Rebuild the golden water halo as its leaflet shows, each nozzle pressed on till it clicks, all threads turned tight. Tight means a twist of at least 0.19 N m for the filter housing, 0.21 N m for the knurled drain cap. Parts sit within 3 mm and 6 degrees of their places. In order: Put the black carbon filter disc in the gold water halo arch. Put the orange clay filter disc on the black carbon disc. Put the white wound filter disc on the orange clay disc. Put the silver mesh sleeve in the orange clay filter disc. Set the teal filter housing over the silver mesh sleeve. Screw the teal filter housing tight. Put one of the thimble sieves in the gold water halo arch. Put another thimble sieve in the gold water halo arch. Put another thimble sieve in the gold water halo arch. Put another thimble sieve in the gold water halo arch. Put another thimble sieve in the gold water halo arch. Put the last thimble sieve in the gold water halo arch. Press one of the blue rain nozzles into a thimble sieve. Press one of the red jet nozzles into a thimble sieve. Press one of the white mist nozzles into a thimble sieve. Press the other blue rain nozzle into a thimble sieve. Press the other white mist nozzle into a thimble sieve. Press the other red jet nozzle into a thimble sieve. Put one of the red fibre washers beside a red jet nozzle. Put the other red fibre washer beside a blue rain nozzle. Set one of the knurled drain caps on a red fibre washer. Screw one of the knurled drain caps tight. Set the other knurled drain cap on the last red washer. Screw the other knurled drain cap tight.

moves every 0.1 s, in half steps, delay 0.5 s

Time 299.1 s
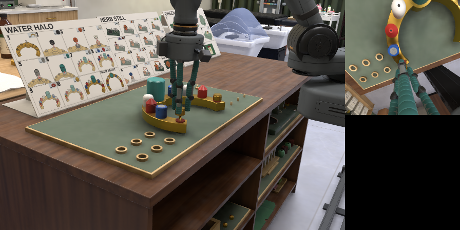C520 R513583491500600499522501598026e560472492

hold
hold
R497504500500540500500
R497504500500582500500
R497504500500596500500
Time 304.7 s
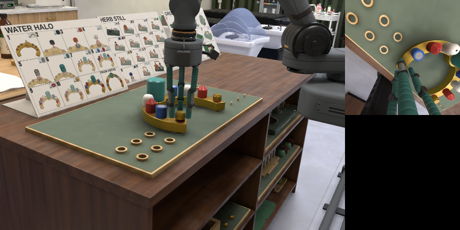C520 R513586491501600499409501542036e557473496

R500500500500418500500
R500500500500462500500
hold
R500500500500500500500
R499500501500500500484
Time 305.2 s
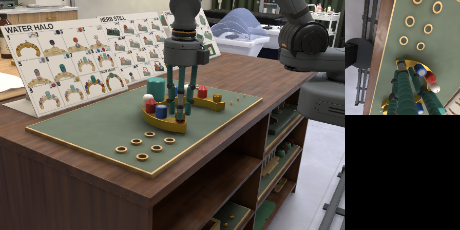C520 R513586491501600499412500453036e557473498

hold
R500500500
hold
hold
hold
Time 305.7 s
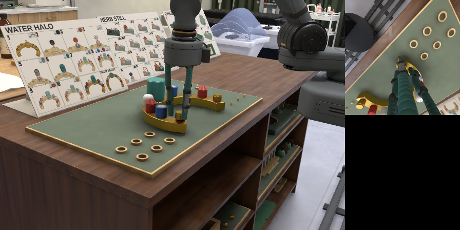C520 R513586491501600499443500418036e557473500

R497500500500526500500
R497500500500570500500
R497500500500600500500
R497500500500608500500
R497500500500610500500
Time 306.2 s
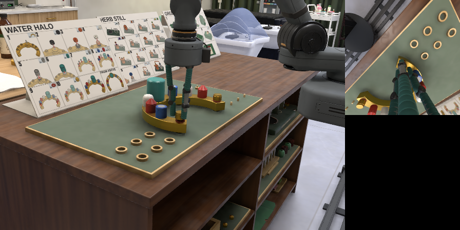C520 R514586491501600499443500418026e557473500

R497500500500610500500
R497500500500610500500
R497500500499610499500
R497500500499612499500e500502483
R497500500501612499500
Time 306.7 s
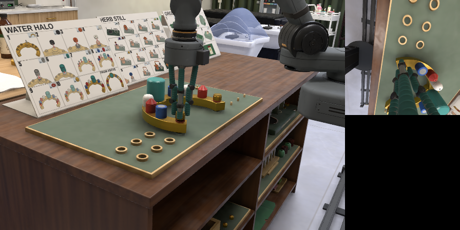C520 R514586491501600499405500469026e557473498

R497500500501610499500
R497500500500610500500
R497500500500612500500
R497500500500612500500
R497500500500610500500
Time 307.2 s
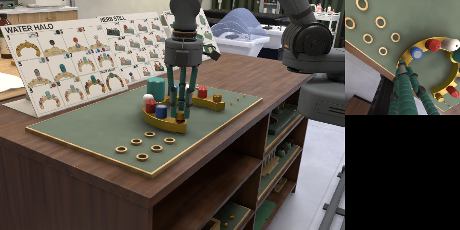C520 R514586491501600499425502566026e557473495

R497500500500610500500
R497500500500610500500
R497500500500610500500
R497500500500610500500
R497500500500612500500
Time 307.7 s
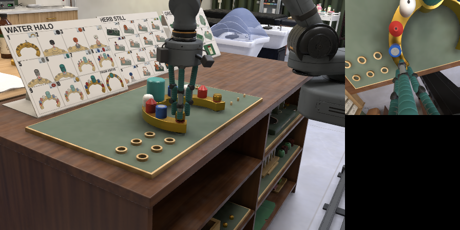C520 R514586491501600499520501598026e558474492

R499500501501612499500
R499500501500610497500
R499500501500610500500
R499500501500610500500
R499500501500610500500
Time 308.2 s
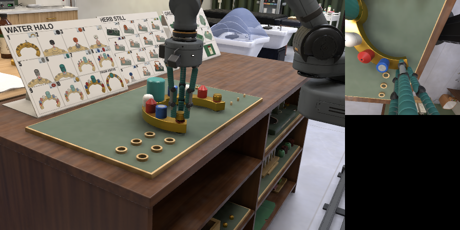C520 R513586491501600499594500533026e558474489

R499500501500610500500
R499500501501608499500
R499500501501608499500
R499500501500584500500e509510489
R499500501500540500500
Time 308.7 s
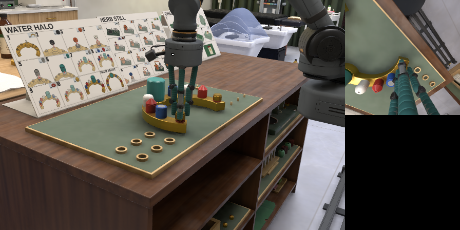C520 R513587491501600499582499443026e559476487

hold
hold
R499500501500500500510
hold
hold
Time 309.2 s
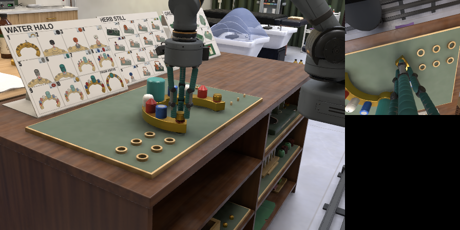C520 R513587491501600499495499400026e560477485

R501500499
R501500499500492500500
R501500499500454500500
R500500500500412500500
R500500500500394500500
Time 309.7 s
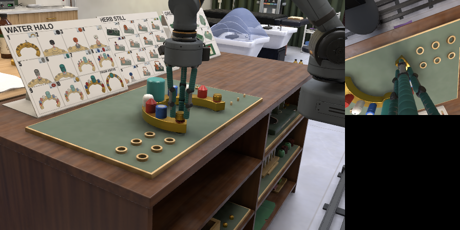C520 R513587491500600499485499401030e560478485

R500500500500392500500
R500500500500392500500
R500500500499392501500
R500500500499392501500
R500500500499392501500
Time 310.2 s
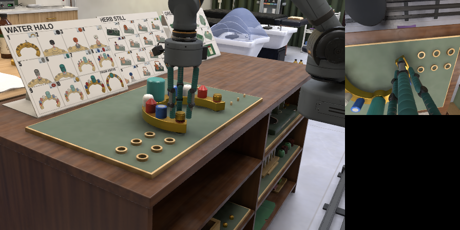C520 R513587491501600499519499402036e560477485

R500500500499390501500
R500500500500390500500
R500500500500392500500
R500500500499392501500
R500500500499392501500
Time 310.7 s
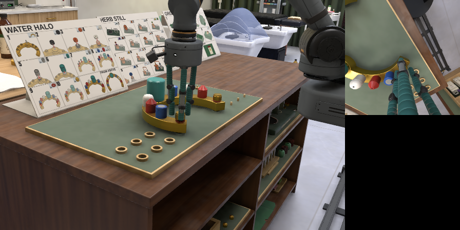C520 R513587491501600499594499466036e559476487

R500500500500392500500
R499500499500392500500
R500500500500392500500
R500500500500392500500
R500500500499392501500
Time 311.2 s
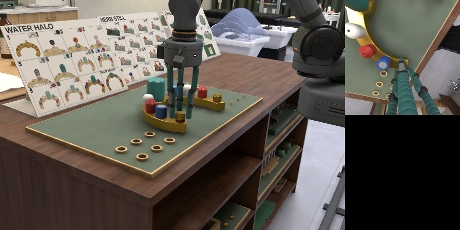C520 R513586491500600499577500564036e558474490

R500500500497392500500
R500500500500392500500
R499500501500390500500e498500504
R500500500500390500500
R501500499500392500500
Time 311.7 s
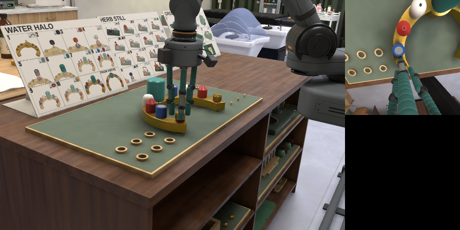C520 R513586491501600500484500599036e557473493

R500500500500392500500
R499500501499392501500
R500500500499392501500
R500500500500392500500
R500500500500398500500
